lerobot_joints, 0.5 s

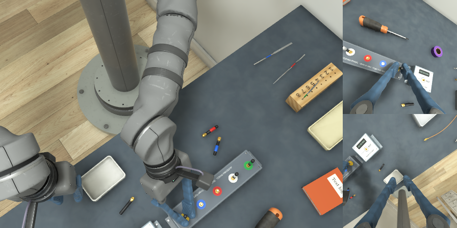R joints 66 36 -49 78 119 -141 105, 620 -305 157, 0 0 -100, -34 -94 0, 22. L joints 69 -21 -60 25 43 -73 92, 763 -114 70, 57 0 -82, 32 -92 22, 7. Camera 801 -167 821, -33 18 -93, 48 88 0
{"right_j1.pos": 65.6, "right_j2.pos": 36.4, "right_j3.pos": -49.0, "right_j4.pos": 78.0, "right_j5.pos": 118.9, "right_j6.pos": -141.0, "right_j7.pos": 104.9, "right_grip.pos": 18, "left_j1.pos": 69.5, "left_j2.pos": -20.6, "left_j3.pos": -60.1, "left_j4.pos": 25.0, "left_j5.pos": 43.4, "left_j6.pos": -72.9, "left_j7.pos": 92.0, "left_grip.pos": 6}

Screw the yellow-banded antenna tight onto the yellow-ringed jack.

{"right_j1.pos": 65.6, "right_j2.pos": 36.4, "right_j3.pos": -49.0, "right_j4.pos": 78.0, "right_j5.pos": 118.9, "right_j6.pos": -141.0, "right_j7.pos": 104.8, "right_grip.pos": 17, "left_j1.pos": 70.3, "left_j2.pos": -14.6, "left_j3.pos": -59.2, "left_j4.pos": 28.0, "left_j5.pos": 61.6, "left_j6.pos": -69.0, "left_j7.pos": 33.7, "left_grip.pos": 0}
